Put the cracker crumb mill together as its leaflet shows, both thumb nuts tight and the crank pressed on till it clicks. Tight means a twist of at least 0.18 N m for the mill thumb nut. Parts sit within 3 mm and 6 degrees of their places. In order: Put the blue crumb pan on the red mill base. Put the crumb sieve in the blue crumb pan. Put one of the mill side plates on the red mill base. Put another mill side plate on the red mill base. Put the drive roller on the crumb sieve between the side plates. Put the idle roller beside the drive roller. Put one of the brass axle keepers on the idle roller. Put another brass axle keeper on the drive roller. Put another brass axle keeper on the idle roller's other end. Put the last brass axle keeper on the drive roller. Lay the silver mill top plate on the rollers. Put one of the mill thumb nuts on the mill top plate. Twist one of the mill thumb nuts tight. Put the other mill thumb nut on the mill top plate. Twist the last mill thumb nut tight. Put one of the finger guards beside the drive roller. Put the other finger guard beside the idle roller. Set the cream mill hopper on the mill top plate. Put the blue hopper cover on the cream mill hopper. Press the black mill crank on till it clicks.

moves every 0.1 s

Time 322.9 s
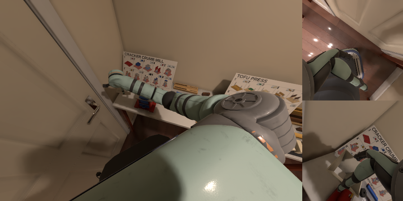C557 R457634363499600500501500600080t513490603i518587605m503583606e527605315 L437738245534551579525414544080t513510603i518411604m503410605e441626201 E471557

R529462493500509499500e512500505
R536470493500510499500e512508496
R542478493500511499500e510516484
R546489493500510499500e513520479
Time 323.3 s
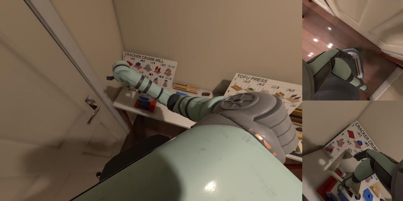C557 R472621361499600500516500599080t513490603i518587605m503583606e533609313 L437738245534551579525414544080t513510603i518411604m503410605e441626201 E471557

R546498494500509499500e517518480
R540506496500508499500e520515484
R532512497500506499500e521511489
R520513498499504499500 L500499500
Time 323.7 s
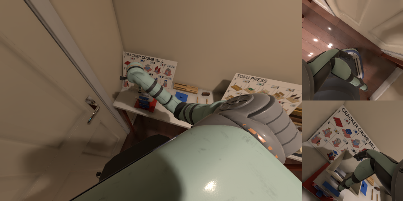C557 R489623359499600501527499596080t513490603i518587605m503583606e542615307 L437738245534551579525414544080t513510603i518411604m503410605e441626201 E471557

R510510499
R503505499500501499500
hold
hold
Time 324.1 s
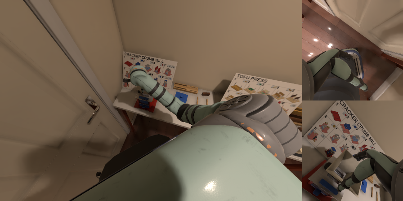C557 R492627359500600500529500596080t513490603i518587605m503583606e544616305 L437738245534551579525414544080t513510603i518411604m503410605e441626201 E471557

Rt499522504i499487503
hold
R501501500500500499500
R501504499500500498500t501521502i500487502m500492499
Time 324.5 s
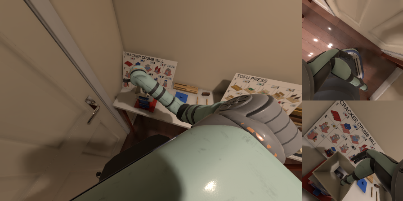C557 R492627359501600500529499596058t512506607i517577607m503577606e544616306 L437738245534551579525414544080t513510603i518411604m503410605e441626201 E471557

R500505499t502512500i500492500m500495499
R500504500t501485497i501508498m500499500
R501503500t500485497i500508497m500495500
Ri500506498
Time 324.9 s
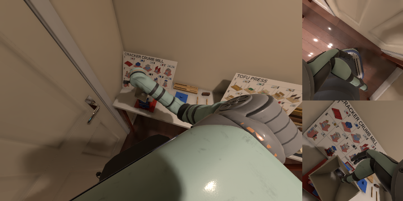C557 R492629359502600500529499596058t513504606i518578606m503573605e545616306 L437738245534551579525414544080t513510603i518411604m503410605e441626201 E471557

Rt500497499i500499499m500495500
Rt500503500i500495500m500495500
Rt500505500i500495500m500495500
Ri500494500m500495500
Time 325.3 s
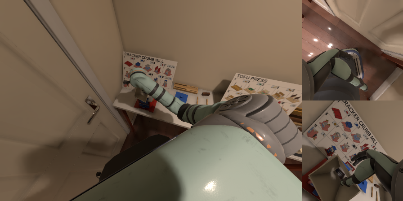C557 R492630359502600500529499596054t513503605i517574605m504566605e545616306 L437738245534551579525414544080t513510603i518411604m503410605e441626201 E471557

Rt500504500i500495500m500495500
Rt500504500i500495500m500495500
Rt500504500i500495500m500495500
Rt500504500i500495500m500495500
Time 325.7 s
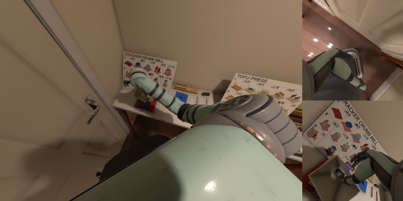C557 R492630359502600500529499596044t513508605i517568605m504560605e545616306 L437738245534551579525414544080t513510603i518411604m503410605e441626201 E471557

Rt500504500i500495500m500495500
Rt500504500i500495500m500495500
Rt500505500i500495500m500495500
Rt500505500i500495500m500495500
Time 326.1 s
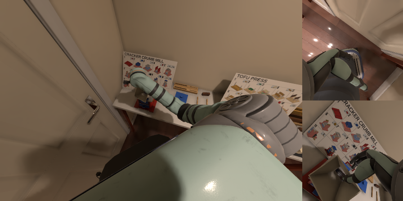C557 R492629359502600500529499596033t513512605i517562605m504554605e545616306 L437738245534551579525414544080t513510603i518411604m503410605e441626201 E471557

Rt500505500i500495500m500495500
Rt500505500i500495500m500495500
Rt500506500i500495500m500495500
Rt500506500i500495500m500495500
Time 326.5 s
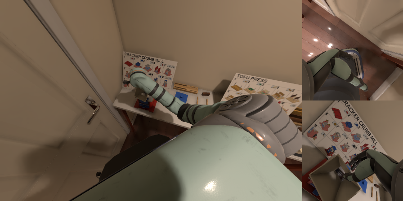C557 R492629359502600500529499596021t513518605i517556605m504548605e545616306 L437738245534551579525414544080t513510603i518411604m503410605e441626201 E471557

Rt500506500i500495500m500495500
Rt500506500i500495500m500495500
Rt500506500i500495500
Rt500506500i500495500
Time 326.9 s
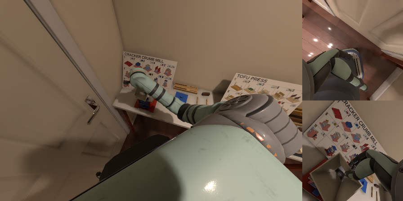C557 R492629359502600500529499596009t513525605i517550605m504542605e545616306 L437738245534551579525414544080t513510603i518411604m503410605e441626201 E471557

Rt499506500i500495500
Rt499506500i500495500
Rt500506500i500494500
Rt500504498i500497499m500499499
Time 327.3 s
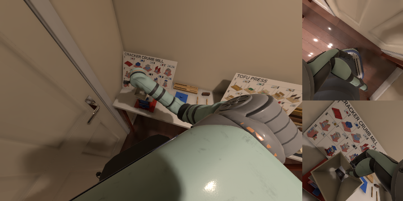C557 R492629359502600500529499596001t513530605i517546606m504542605e545616306 L437738245534551579525414544080t513510603i518411604m503410605e441626201 E471557

Rt501511496i500493497m500496498
Rt502518492i499488493m500493496
Rt502521491i499490494m501493496
Rt502522491i499489494m501491496
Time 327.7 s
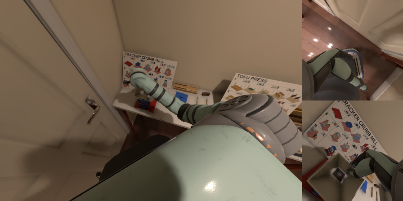C557 R492630359502600500529499596000t513532604i517543605m503541605e545616306 L437738245534551579525414544080t513510603i518411604m503410605e441626201 E471557

hold
R500496499t502520492
R500493499
R500491500
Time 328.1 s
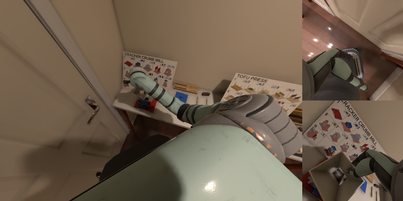C557 R492628359502600500529499596000t514533604i515544605m504540605e544616305 L437738245534551579525414544080t513510603i518411604m503410605e441626201 E471557

R501490500
R501491501498500501500t500520492i502486494
R502493502496500503500
R503496503494500505500
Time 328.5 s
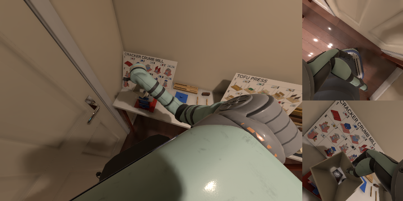C557 R492625359500600497528503596000t514533605i514544605m504540605e542616305 L437738245534551579525414544080t513510603i518411604m503410605e441626201 E471557

R503500505492499507500
R504502506491499508500
R505502506490499508500e506497507
R504502506490500508500e507496509
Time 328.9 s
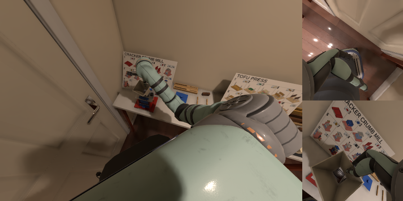C557 R493626361489598483526519595000t514533605i514544605m504540605e543615306 L437738245534551579525414544080t513510603i518411604m503410605e441626201 E471557

R504502506491500507500t499520491i502485493e507495509
R504503505491499507500e506496507
R504502506490499507500e504496506
R504502506490500508500t498520491i498489495
